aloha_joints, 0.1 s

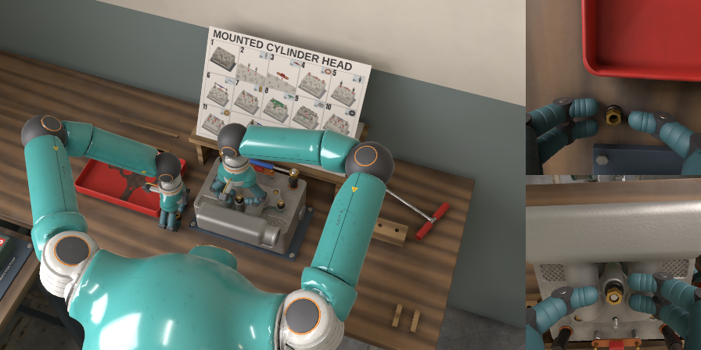R joints 112 37 -88 103 103 -77 1, 392 14 191, 0 0 -100, 7 100 0, 27, tips 0 -23 129, 12 21 131, -12 22 131. L joints 93 59 -108 109 -98 54 66, 412 203 2, 0 0 -100, 100 -9 0, 27, tips 0 23 130, 12 -21 130, -12 -21 131. Torso joints 470. Base. Camera -427 -299 1531, 55 17 -82, 27 -96 -2
[1.628, 1.030, -1.880, 1.906, -1.711, 0.951, 1.158, 0.21, 0.000, 0.023, 0.130, 0.012, -0.021, 0.130, -0.012, -0.021, 0.131, 1.962, 0.642, -1.529, 1.804, 1.793, -1.339, 0.026, 0.22, 0.000, -0.023, 0.129, 0.012, 0.021, 0.131, -0.012, 0.022, 0.131, 0.470, 0.000, 0.000, 0.000]

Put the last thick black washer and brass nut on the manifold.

[1.625, 1.026, -1.881, 1.902, -1.710, 0.950, 1.156, 0.13, 0.000, 0.017, 0.130, 0.012, -0.016, 0.130, -0.012, -0.016, 0.131, 1.986, 0.673, -1.503, 1.800, 1.833, -1.373, -0.015, 0.22, 0.000, -0.023, 0.129, 0.012, 0.021, 0.131, -0.012, 0.022, 0.131, 0.471, 0.000, 0.000, 0.000]
